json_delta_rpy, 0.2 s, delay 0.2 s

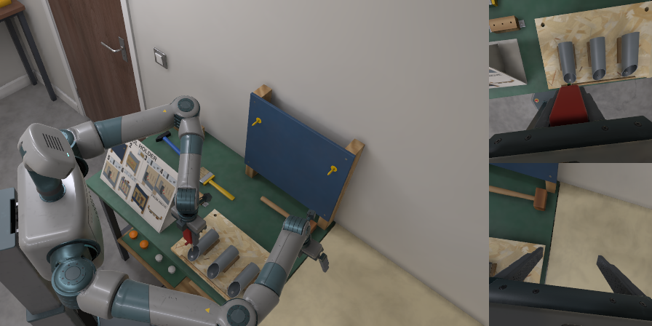R 795 -255 1079, 34 -1 -94, 49 -85 19, 128. L 424 -25 1024, 1 1 -100, 51 -86 0, 42. Base. Camera 287 -787 2423, 25 58 -78, 94 -33 6

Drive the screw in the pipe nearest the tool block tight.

{"left": {"grip": 0.25}}
